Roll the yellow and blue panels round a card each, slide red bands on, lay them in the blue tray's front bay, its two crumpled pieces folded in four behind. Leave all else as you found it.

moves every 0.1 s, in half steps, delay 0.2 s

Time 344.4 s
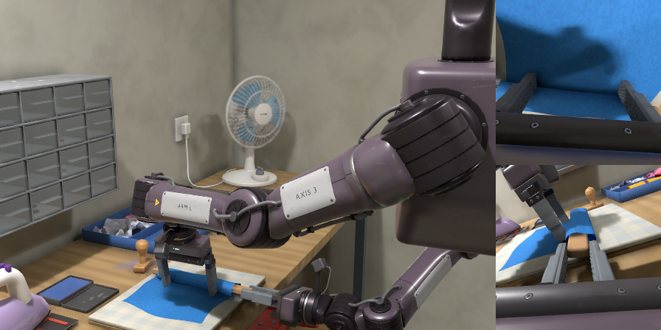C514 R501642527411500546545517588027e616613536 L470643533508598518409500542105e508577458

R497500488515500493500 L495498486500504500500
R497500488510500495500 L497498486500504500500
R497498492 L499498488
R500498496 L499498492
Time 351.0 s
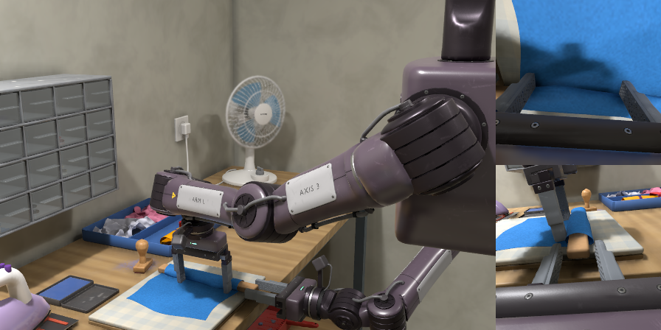C514 R504643533411500545545502589041e619611542 L478644538505599511410499545108e511576463

R527498486467500517500
R515498491442500529500
R506500496421500541500
R500498498412500546500
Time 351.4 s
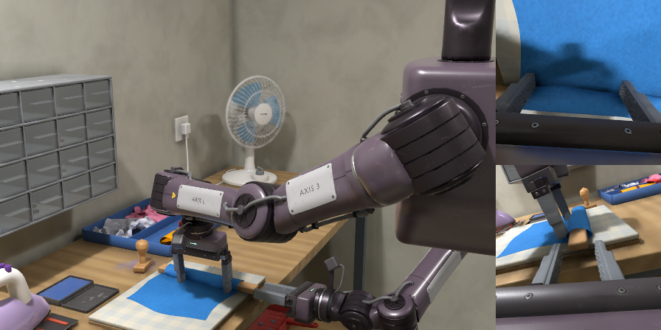C514 R510643530411500545543526586041e624611539 L478644538505599511410499545108e511576463

R500498498408500546500
R502498498410500546500
R502500498410500548500
R502500498408500548500e510498481
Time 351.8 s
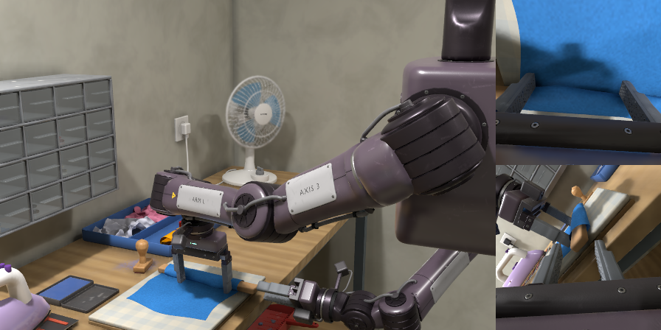C514 R510643530411500545524585547041e628610535 L478644538505599511410499545108e511576463

R502498498408500546500
R500498498410500546500
R502500498410500546500
R502498498410500548500
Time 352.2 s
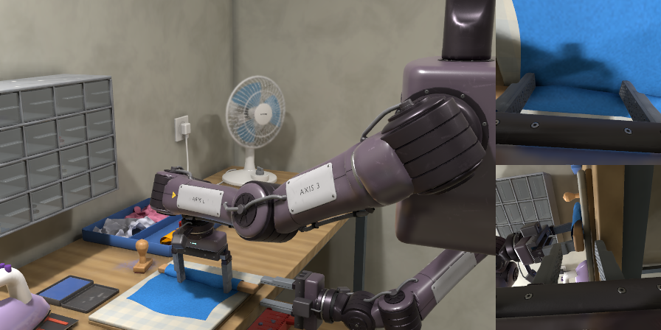C514 R510643530411500545490597479041e631610530 L478644538505599511410499545108e511576463

R502498498408500548500
R500498498408498546500
R500498498410498546500
R502498498410500546500
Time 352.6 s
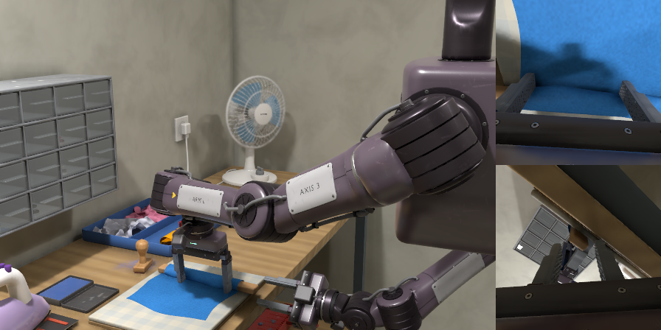C514 R510643530411500545462553424041e635609523 L478644538505599511410499545108e511576463

R502498498410500546500
R502500498408500546500
R502500498408500546500e505494469
R502500498410500546500
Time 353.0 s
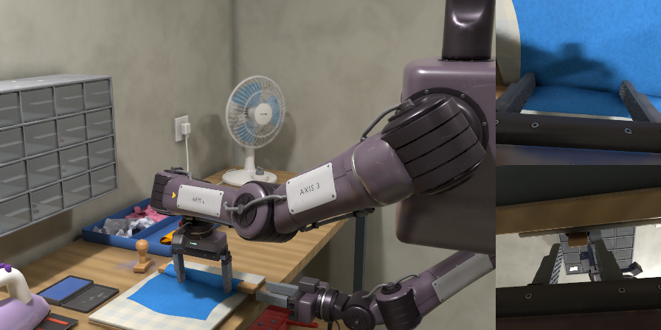C514 R510643530410500545456478413041e638607515 L478644538505599511410499545108e511576463

R500498498410500548500
R500498498408500548500
R502498498408500546500
R502498498410500546500
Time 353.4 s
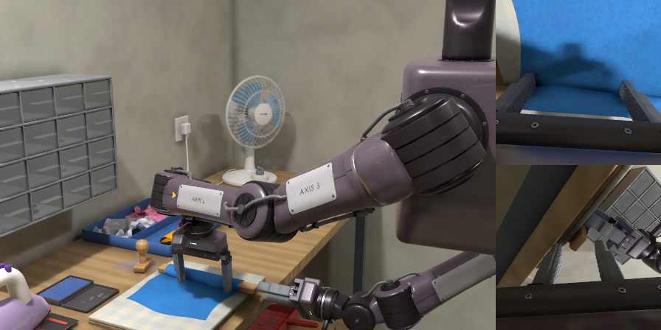C514 R510643530411500545476415452041e639605506 L478644538505599511410499545108e511576463

R502498498410500548500
R502498498410500548500
R502500498410500546500e496496480
R500500500410498546500e498502496
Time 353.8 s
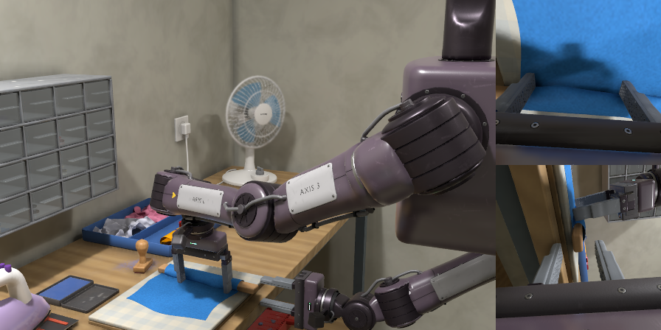C514 R510643530411500545510402519041e639602497 L478644538505599511410499545108e511576463

R500498500410498548500e498502500
R502498498408500548500e496500498
R500500498411500544500e496502500
R490500503433500534500e491508507
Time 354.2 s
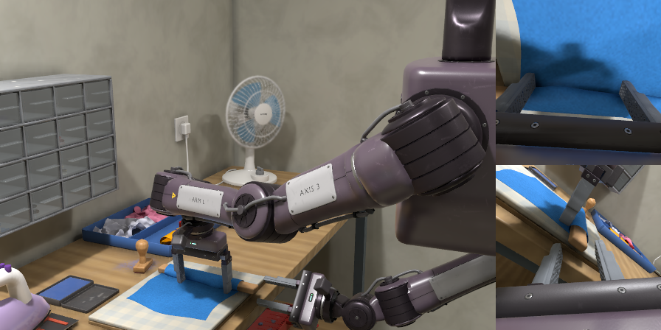C514 R510643530410500544537446575041e639602496 L478644538505599511410499545108e511576463

R483498509458500522500e482512506
R479498510473500514500e480512506
R481498510483500509500e481512508
R485498507490500505500e485510507
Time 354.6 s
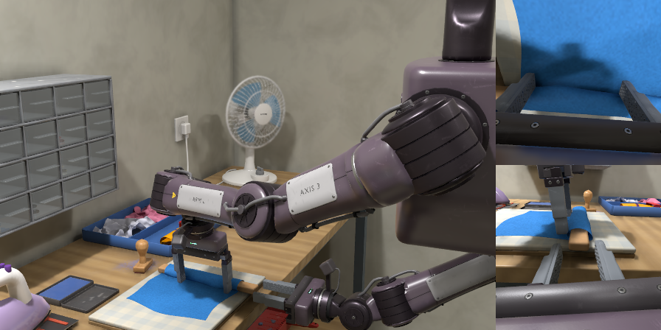C514 R507643531410500544544493589041e636604497 L478644538505599511410499545108e511576463

R490498505
hold
R500498500
hold
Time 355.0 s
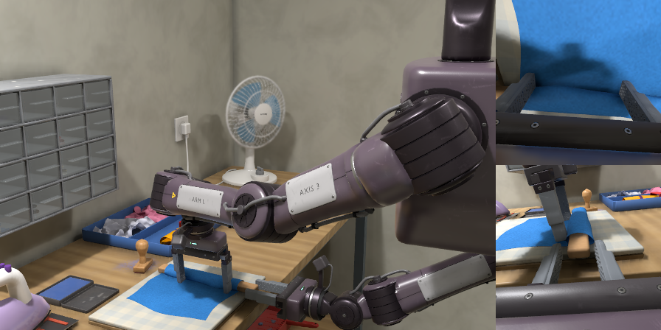C514 R504643533410500544544500590041e634605498 L478644538505599511410499545108e511576463

hold
R502500498
R502500498500500500493
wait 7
R500500500502500500493
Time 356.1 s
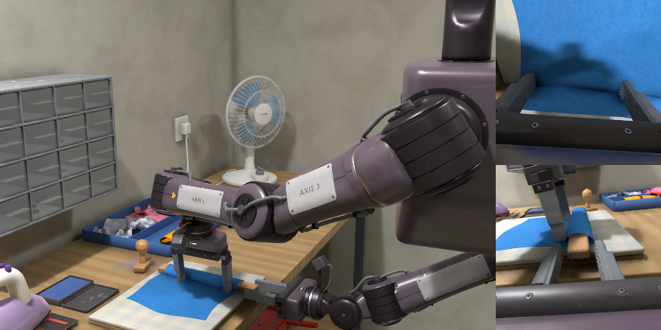C514 R504643533410500544544500590034e634605498 L478644538505599511410499545108e511576463

hold
R502498498500500500493
R502498498
R502500498500500500493
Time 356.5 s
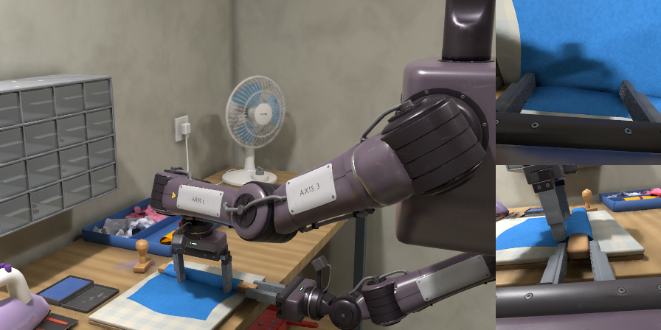C514 R504643533410500544544500590027e634605498 L478644538505599511410499545108e511576463

R502500498500500500504
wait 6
L498492496504502502497
L494486495508504505500
L485478493515506511500
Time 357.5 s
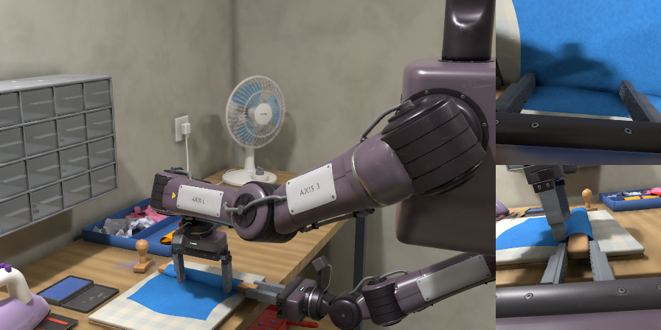C514 R504643533410500544544500590027e634605498 L478643538505599512411499545108e511576462

R502500498502500498500 L479470490521510516495
R500498498513500493500 L481470490516516519500
R500496496527500486500 L483474491506524520500
R500496496533500483500 L482478498500528520500
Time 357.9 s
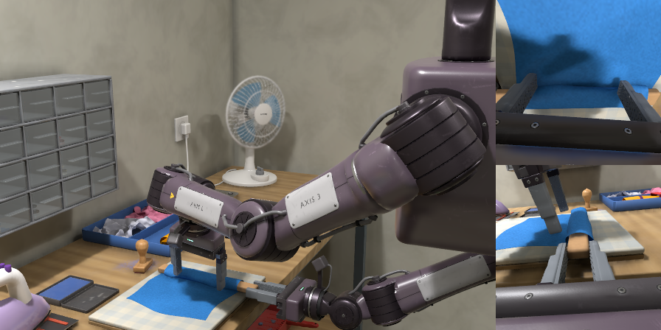C514 R504643533410500544544498590027e634605499 L474638537496597524414485549103e510584453

R500496498533500483500 L482480498500528520496
R500498496533500483500 L484480497500528520500
R499498494533500483500 L484478497500528520500
R499498494533500483500 L484478495500526520500
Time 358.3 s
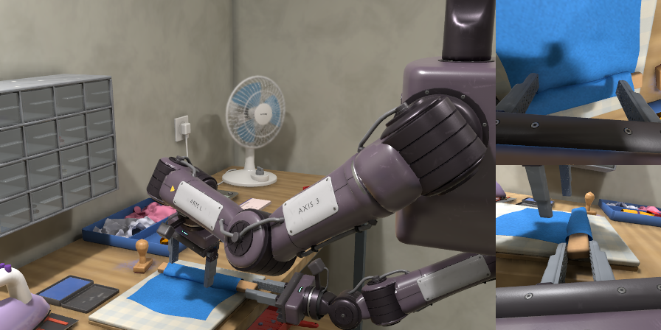C514 R503642532411500545543471586027e634606501 L470634536487596526430473566099e508584450

R499498494535498481500 L484480495500526520495
R499498494533498481500e498506522 L484480497500528520500
R500498496533500483500 L484480499498528520500
R499498494533500483500 L488482497494528519500
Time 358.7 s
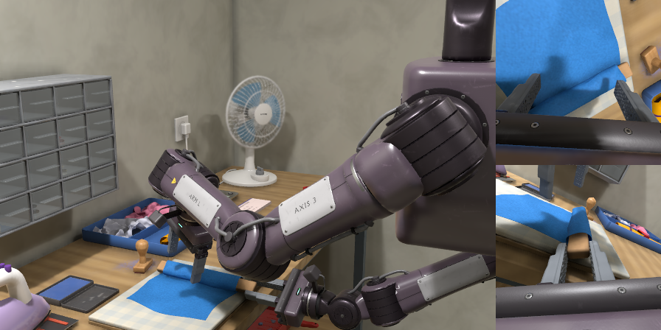C514 R503641531410500544537445575027e634607505 L466630536478593529450464579094e505583445

R499498494533500483500 L491486493489528515496
R499498494533500483500 L495490492487528513500
R500498496533500481500 L495492492487528511497
R499498494533498481500 L495490492485530511500
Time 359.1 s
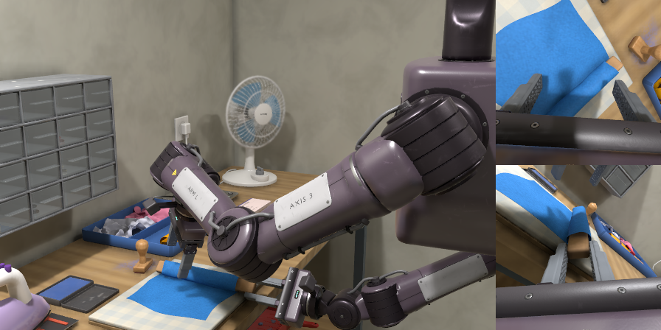C514 R503641530410500545529424558027e634608507 L463626535472592529473464589090e502580444

R499500494533498483500 L496490494485530511500
R498500494533500483500 L496490494485528511500
R498498494533500483500e492508519 L495490492485528513496
R498498494533500483500 L495490492487528513500
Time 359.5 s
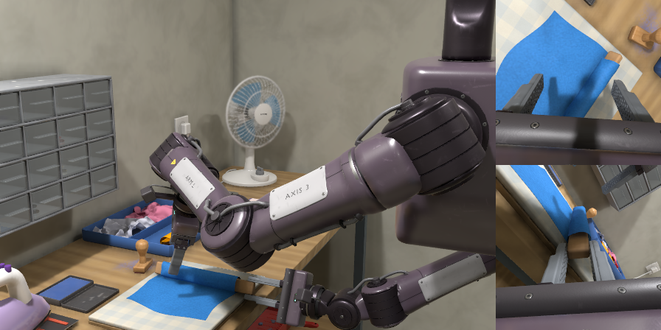C514 R502641529410500544518408536027e633609510 L462625534470592525497473596087e500576445

R499500494533500483500 L495490492487528511500
R499500494533500483500 L496490494485528511500
R500500496533500483500 L494490495485528511495
R500498496533500483500 L496490494485528511500
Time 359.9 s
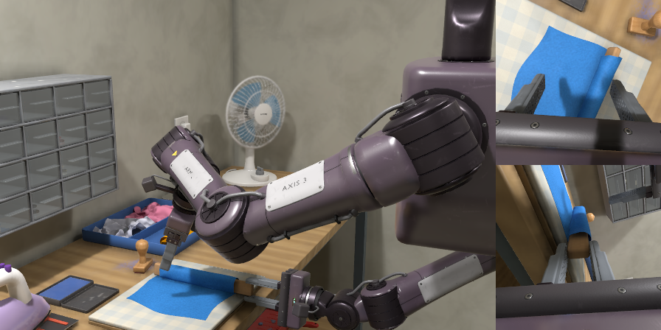C514 R502641528410500544505401512027e632610513 L461623532467592522520484597083e498573446

R499498494533500483500 L495490492487526511500
R498498494533500483500 L498494494491520509500
R498498494533500485500 L498494496495512506500
R499498494533498485500 L502496498496506502500
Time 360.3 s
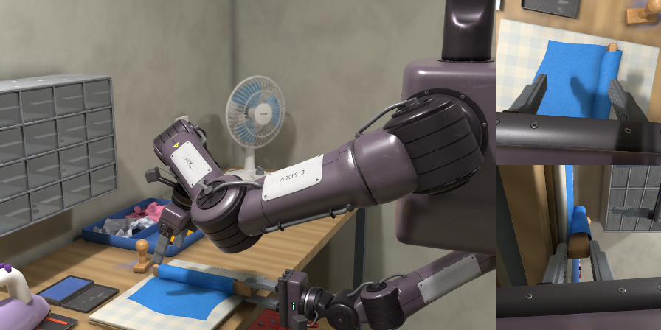C514 R501641527410501544492401486027e631610515 L459621531463591519540497591078e497570446

R499500494533500483500
R499500494533500483500
R499500494533500483500
R500500496533500483500e488504519
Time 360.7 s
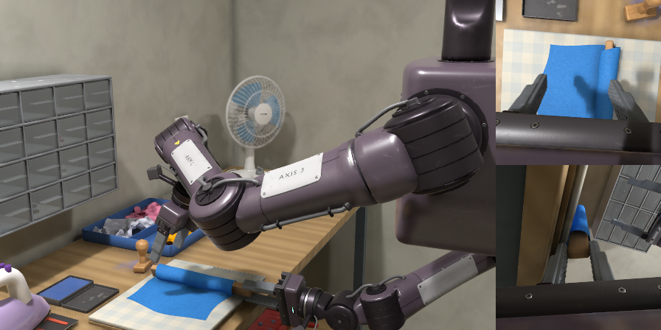C514 R500641526410500544481410462027e629611517 L459621531462591518544500590078e497569446

R499502494533500483500
R498502496533500483500
R500502496533500483500
R500502496533500481500
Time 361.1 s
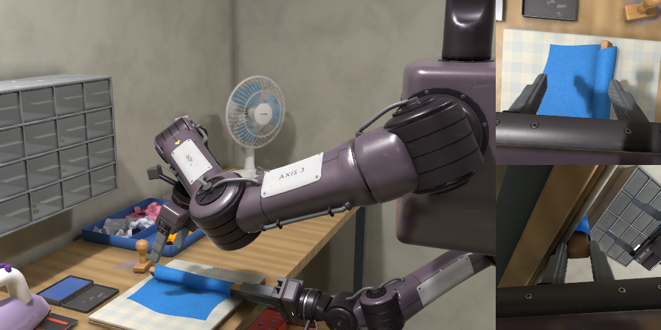C514 R500641525410500544471425440027e627612520 L459621531463591518544500590078e497569446

R500502496533500481500
R500502496533500483500
R500504496533500483500
R498502496533502481500
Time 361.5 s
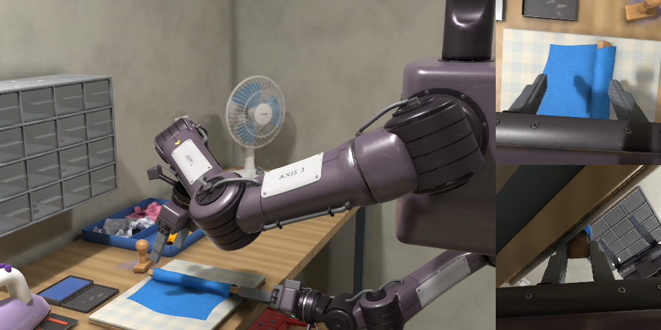C514 R500642524410500543463447423027e625612522 L459621531463591518544500590078e497569446

R500502496533502481500
R500504496531500483500
R500504496531500483500
R500502498533500481500
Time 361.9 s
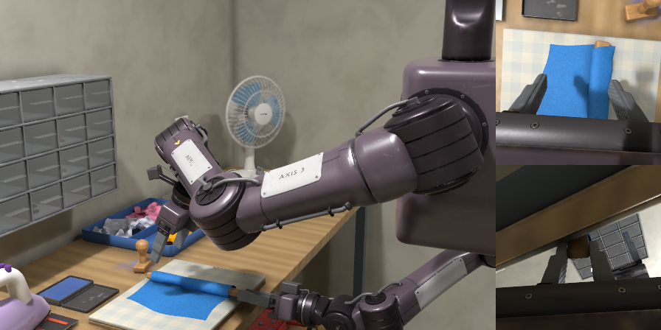C514 R499642524410500544458474413027e623613524 L459621531463591518544500590078e497569446

R500502498531500483500
R502502498517500491500
hold
R502500498500500498500
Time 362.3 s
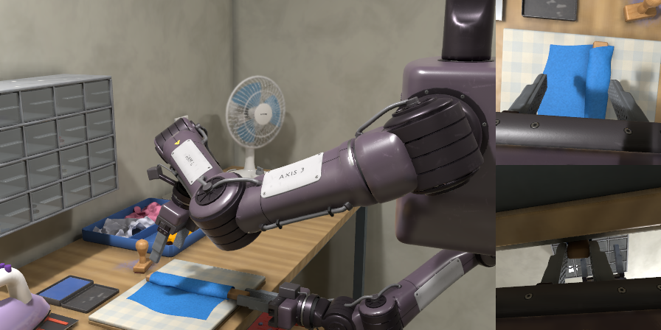C514 R499643523410500543457499410027e622613525 L459621531463591518544500590078e497569446

hold
R500500498502500498500
R500500498513500491500
R500498498525500484500e489502513
R500496496531500481500
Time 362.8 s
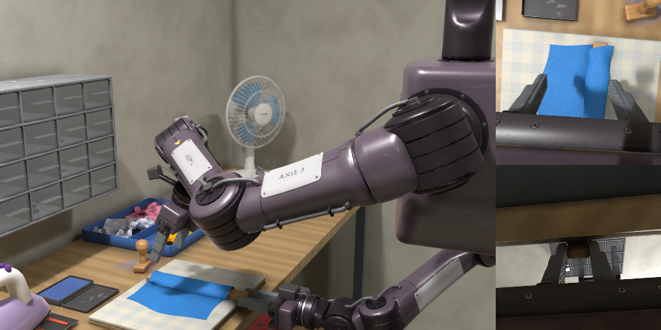C514 R499643523410500544456503410027e622613525 L459621531463591518544500590078e497569446

R500496496533500481500
R500498496533500481500
R500498496533500481500
R500498496533498481500
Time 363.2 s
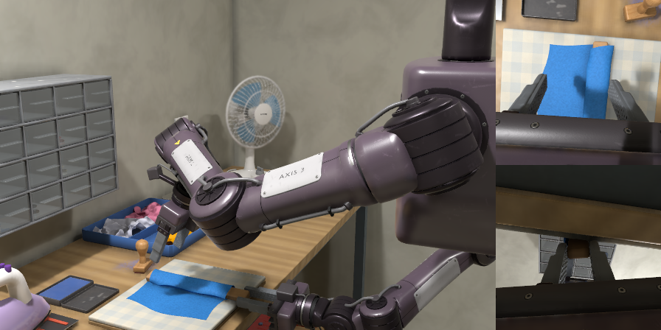C514 R499642523410500544458529414027e620613528 L459621531463591518544500590078e497569446

R499498494533498481500
R499498494533500481500
R498498494533500483500
R498498494533498483500
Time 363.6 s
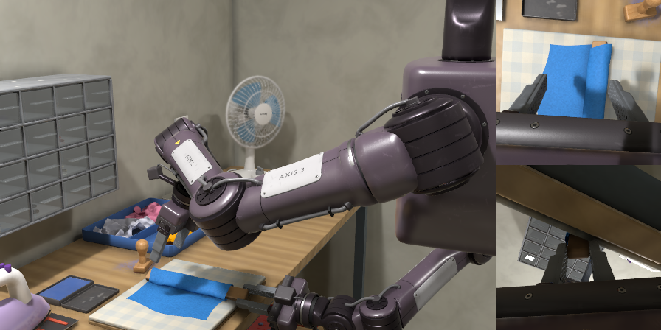C514 R499642522410501544464555425027e618614529 L459621531463591518544500590078e497569446

R498498494533498481500
R499498494533500481500
R499498494533500481500e485502509
R498500494531500483500
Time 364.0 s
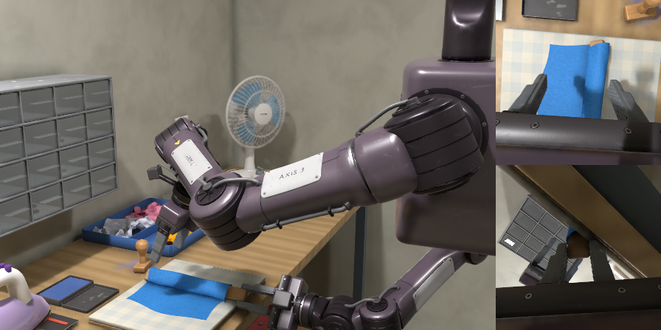C514 R498641521410500544472577442027e616614530 L459621531463591518544500590078e497569446

R498500494531500483500
R498500494533500481500
R498500494533500481500
R499500494533498481500
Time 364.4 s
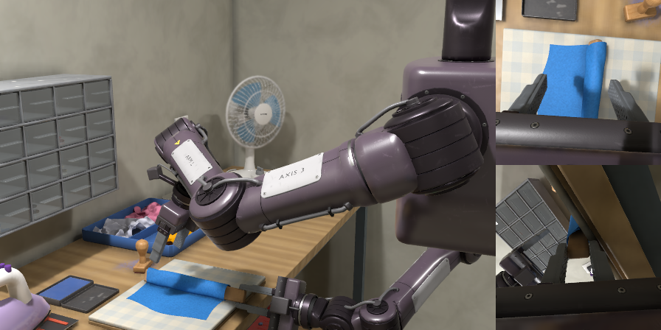C514 R498641520410500544482591463027e614614532 L459621531463591518544500590078e497569446

R498500496533498481500
R498500496533500483500e501500492
R500500496533500483500
R499500494531500483500 L502498498
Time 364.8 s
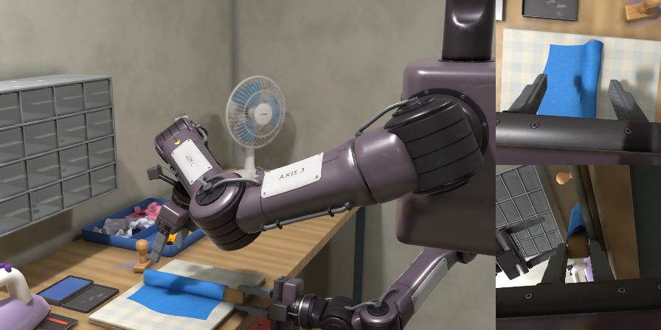C514 R497641519410500543495599489027e613614532 L459621531463591518544500590078e497569446

R498498494533500483500
R498498494533500481500
R499500494533500481500e503500490
R499500494533500483500
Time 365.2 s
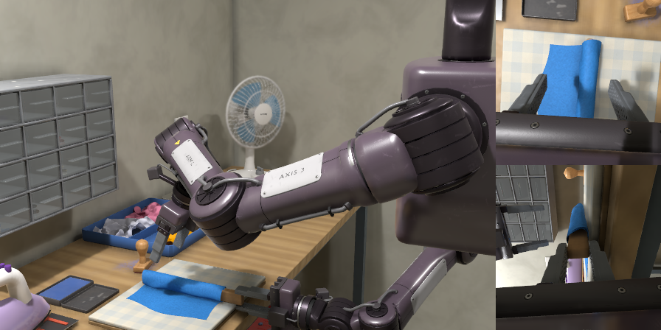C514 R496641518410500544507599514027e611614532 L459621531463591518544500590078e497569446

R499500494533500483500
R498500496533500481500
R500502496533500481500e501502494
R499502494531500481500e507502487
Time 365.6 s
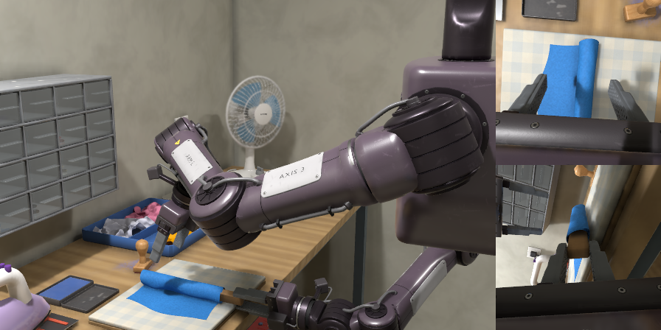C514 R496641517410500544519590539027e611614530 L459621531463591518544500590078e497569446

R499502494531500481500
R498504496533500481500
R498504496533500481500
R500504496531500481500e496500498
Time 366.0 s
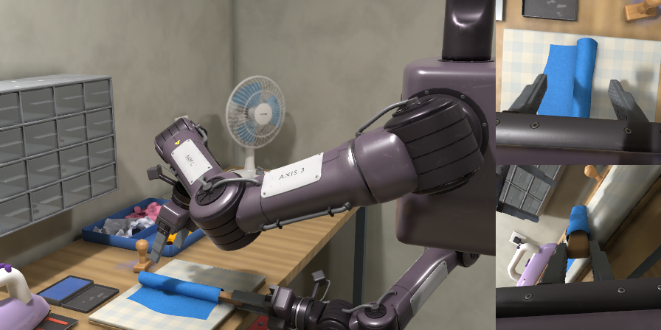C514 R496641516410500544529575560027e611615529 L459621531463591518544500590078e497569446

R500504496533500481500e505500490
R500504498533500481500
R502504498533500481500
R500504498533500481500
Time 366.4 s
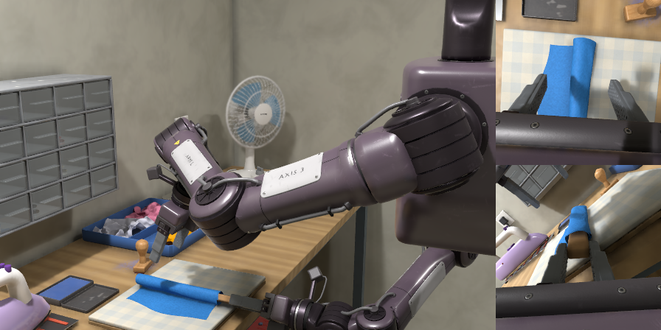C514 R495641515410500543537553577027e611615528 L459621531463591518544500590078e497569446

R500506498531500481500
R500506498531502481500
R500504498533502481500
R500504498533500481500
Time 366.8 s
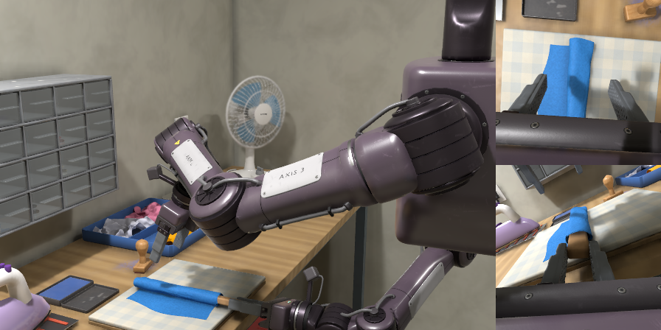C514 R495642514410500543541527587027e609615529 L459621531463591518544500590078e497569446

R502504500531500483500
R502502502519502490500
hold
hold
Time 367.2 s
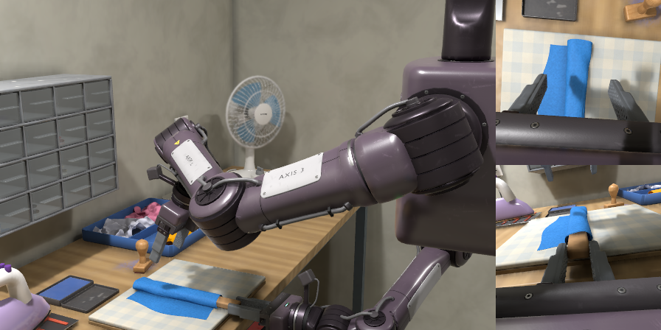C514 R495643514410500543543501590027e607615529 L459621531463591518544500590078e497569446

R502500500498500498500
hold
R506496503498500500500
R511490507500500502500
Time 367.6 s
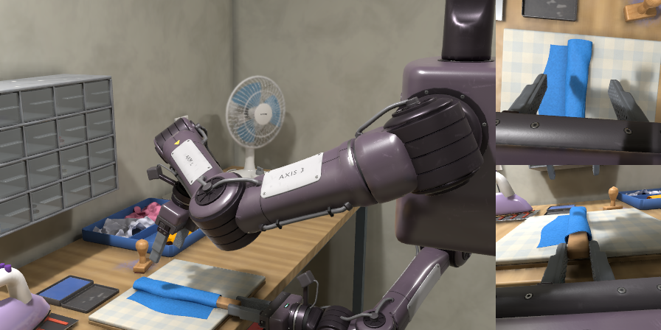C514 R495643514410500543543499590027e607615529 L459621531463591518544500590078e497569446

R517490509
R523492510
R527496510500500502500e526498504
R529496512e534496497
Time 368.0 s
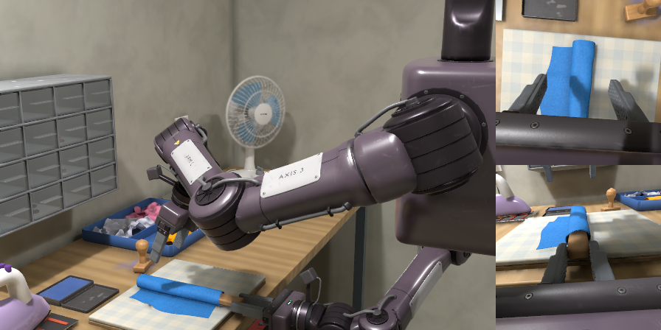C514 R497642516410500543543499590027e610614532 L459621531463591518544500590078e497569446

R529496512
R527496512500500502500
R523498510
R519498508
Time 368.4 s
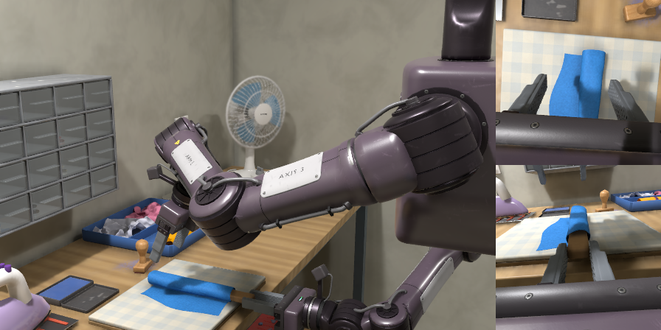C514 R503641519410499543543500590027e617613534 L459621531463591518544500590078e497569446

hold
hold
hold
B500498500
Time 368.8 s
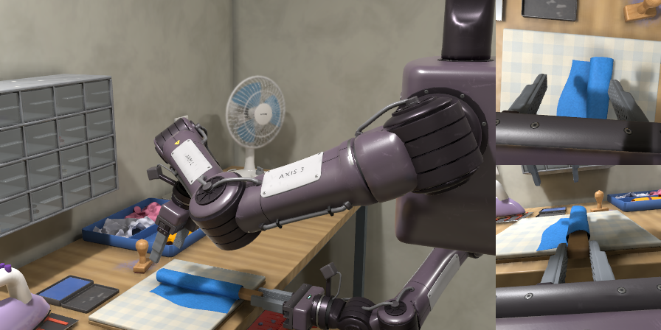C514 R506641520410499543543500590027e619613535 L459621531463591518544500590078e497569446

B500493500
B499485500
B499477500
B498470500
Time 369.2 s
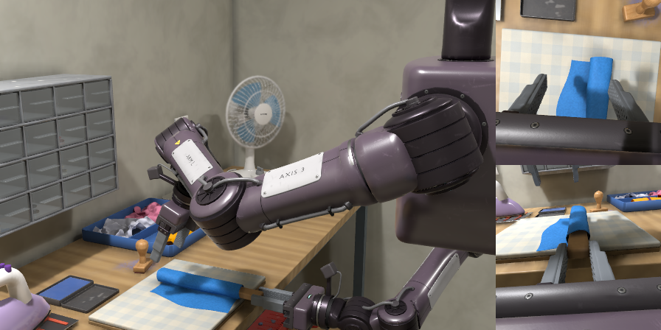C514 R507641522410499543543500590027e620613538 L460621533463591519544499590078e498569449

B498463500
B498456500
B498451500
B497446500
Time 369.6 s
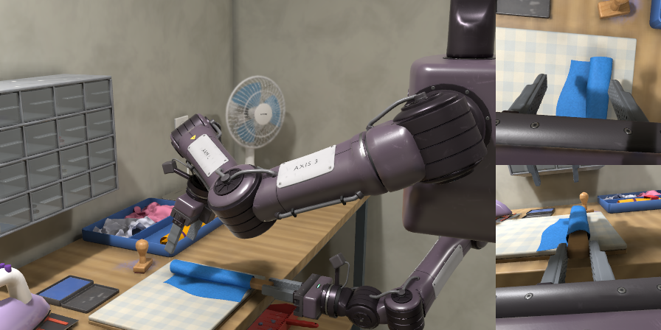C514 R514641537410499543543500590027e627613552 L467621548463591519544500590078e505569463

B497442500
B497439500
B497437500
B497436500
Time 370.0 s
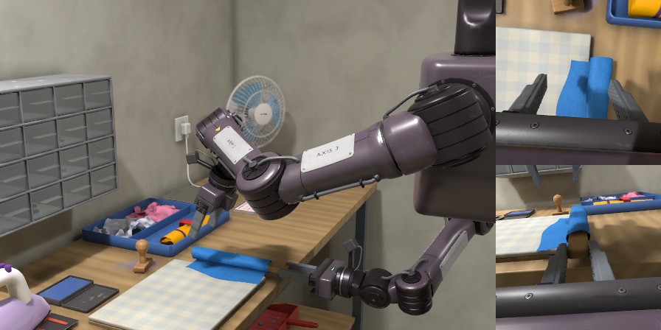C514 R525641559410499543543500590027e638613574 L478621570463591519544500590078e516569485

B497435500
B497435499
B497436499
B497440500
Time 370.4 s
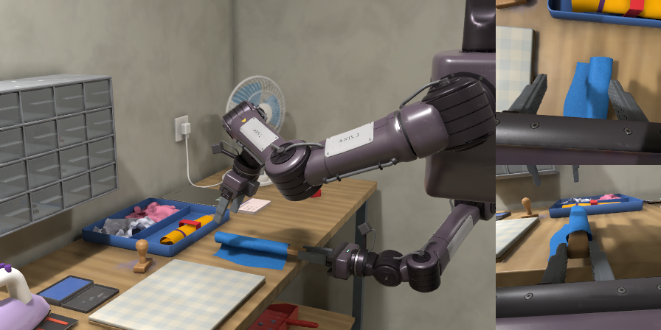C514 R538641586410499543543500590027e651613600 L491621597463591518544500590078e529569511

B497443500
B497447500
B498452500
B498457500
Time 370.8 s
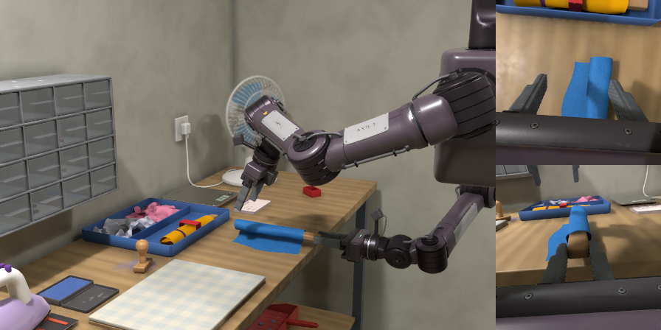C514 R550641609410499543543500590027e662613623 L503621620462591518544500590078e540569534

B498463500
B499470500
R502498496 B499478500
B499486500
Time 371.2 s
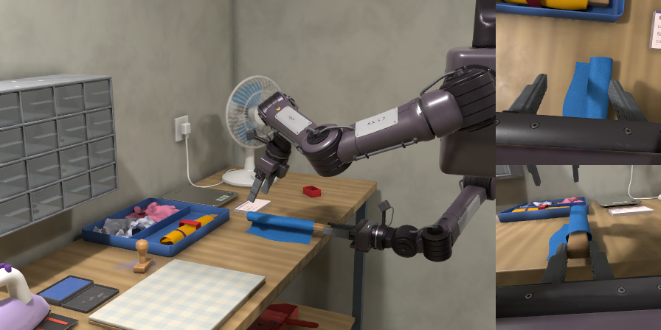C514 R557641624410499543543500590027e669613638 L510621635462591518544500590078e547569549

B500493500
hold
hold
hold
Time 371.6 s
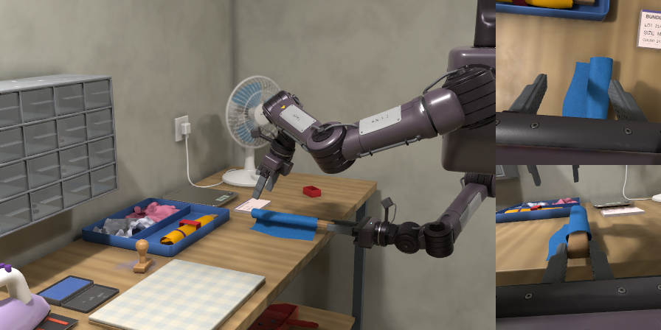C514 R559641627410499543543500590027e671613642 L511621638463591518544500590078e549569553

hold
hold
R502502500
R502506502
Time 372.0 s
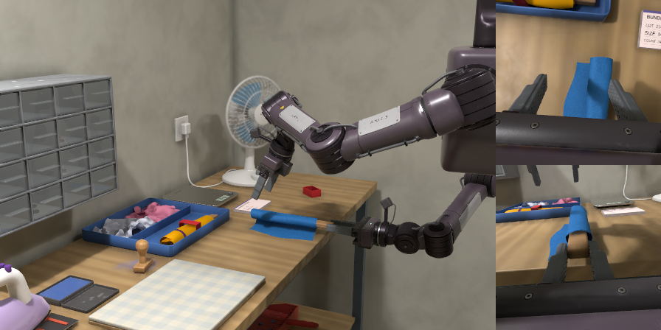C514 R559641627410499543543500590027e671613642 L511621638463591518544500590078e549569553

R502508502
R504510504
R504510504500502500500
R504508504
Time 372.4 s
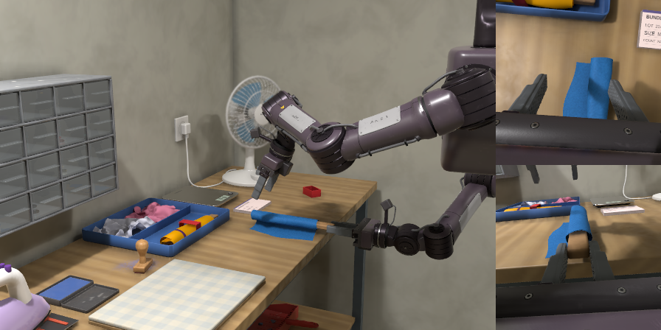C514 R559643628410499543543500590027e671613642 L511621638463591518544500590078e549569553

R502508504
R502510504
R504508504500500498500
R504508502
